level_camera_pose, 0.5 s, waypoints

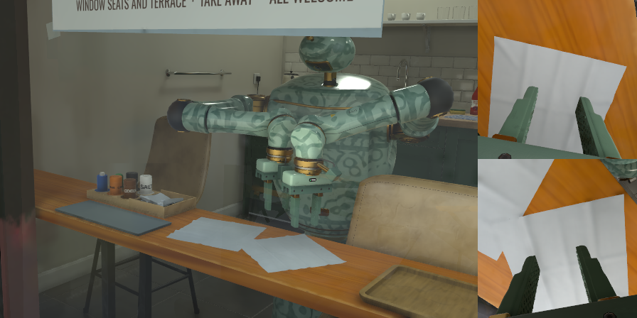R 113 367 1298, 0 100 0, 92 1 38, 41. L 171 369 1169, 0 100 0, -93 0 -37, 42. Base. Camera 474, 1 19 98, 100 -4 0
R528592575500600500592501538041 L543592542500600500407500463042 B500500500

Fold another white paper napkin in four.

R528615575 L542616542499600500407499463042
